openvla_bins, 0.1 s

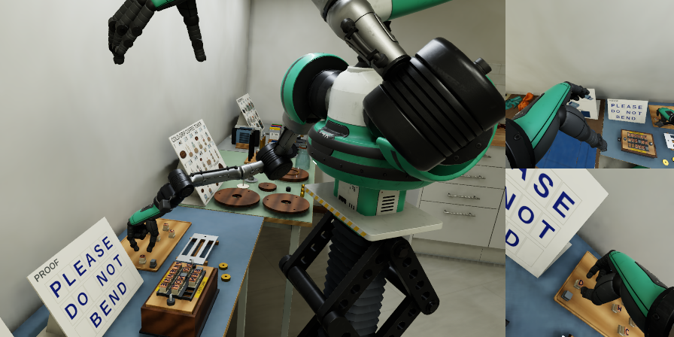R -311 223 1066, -6 95 30, -100 -7 1, 10, tips 15 29 125, 15 65 126, 6 43 74, -10 40 66, -21 39 60. L -135 -172 556, -17 78 60, 94 -5 34, 96, tips 15 12 123, 21 -106 124, 4 -106 125, -13 -107 122, -28 -104 102. Base. Camera 611, 6 -95 -31

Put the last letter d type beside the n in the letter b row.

127 132 128 128 126 127 27 128 128 128 128 128 128 128 128 128 128 128 128 128 128 128 128 128 128 128 128 128 255 128 128 128 128 128 128 128 128 128 128 128 128 128 128 128 128 128 128
